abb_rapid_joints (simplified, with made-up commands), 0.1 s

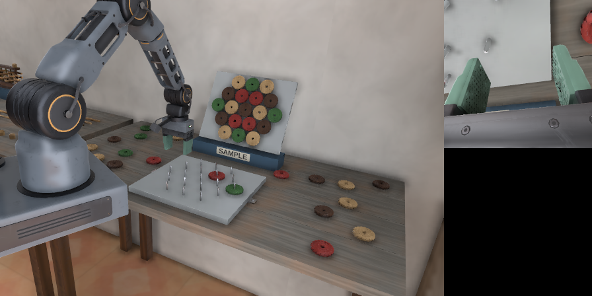R joints -21 41 104 0 35 -2, 485 164 87, 0 0 -100, -39 92 0, 68. Torso joints 556. Base. Camera -100 -742 524, 61 70 -37, 77 -64 6
MoveAbsJ [-21.2,41.4,103.9,-0.3,34.8,-1.5], v10, fine, tool0;
g_MoveTo 67.8;
Set_torso [555.9];
Set_base [0.0,0.0,0.0];

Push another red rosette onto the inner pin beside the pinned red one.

MoveAbsJ [-27.4,42.2,102.8,0.1,34.9,4.3], v300, fine, tool0;
